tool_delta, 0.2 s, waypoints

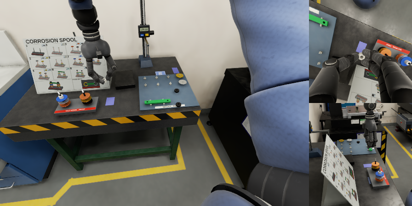R -239 369 561, 0 100 0, -91 0 -41, 6, tips 0 -16 176, 15 13 178, -15 13 178. Base. Camera 531, 0 69 72, 100 0 0

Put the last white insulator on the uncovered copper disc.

R488552493499499515494t500509497i500491497m500494498 B500500500
